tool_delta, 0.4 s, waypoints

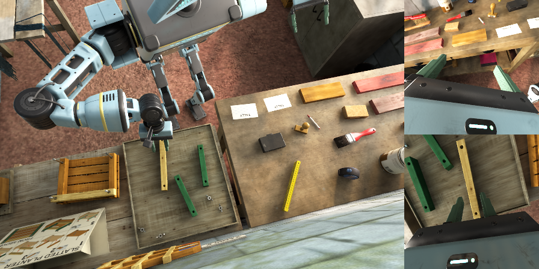R -132 875 248, 4 93 -36, -100 0 -10, 38. L 484 781 765, 26 58 -78, -92 39 -2, 110. Base. Camera 964, 3 94 33, 100 -3 0

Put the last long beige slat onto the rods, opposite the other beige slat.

R512498545500508500500 L500500500 B500500500
